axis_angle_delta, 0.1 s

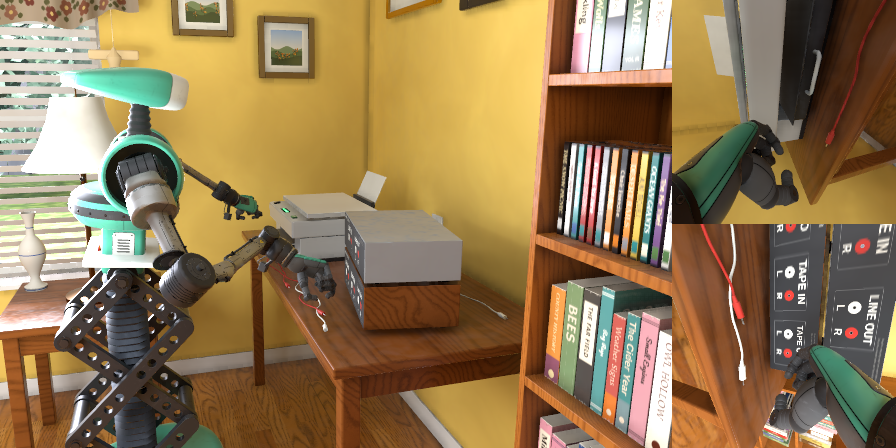R 473 -268 847, 17 -69 -71, 96 28 -3, 14, tips 17 27 106, 17 67 108, 6 44 74, -10 40 66, -21 39 60. L 439 690 877, 10 73 -68, -99 12 -2, 13, tips 17 -27 107, 17 -67 108, 6 -43 74, -10 -40 66, -21 -39 60. Base. Camera 47 -1669 1380, 30 93 -22, 95 -31 0

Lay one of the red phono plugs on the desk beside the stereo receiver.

right position: 0.1 0.1 -0.8; rotation: -0.23 -0.06 -0.97 7.7; gripper: 1.3; thumb: -0.1 -0.3 0.0; index: 0.0 -0.2 0.0; middle: 0.0 0.0 0.1; ring: 0.0 0.1 0.0; little: 0.1 0.0 0.0
left position: 1.2 0.3 -2.4; rotation: 0.42 -0.14 0.90 3.4; gripper: 1.2; thumb: -0.1 0.3 0.0; index: 0.0 0.2 0.0; middle: 0.0 0.0 0.1; ring: 0.0 -0.1 0.0; little: 0.1 0.0 0.0
base: 0.0 0.0 0.0
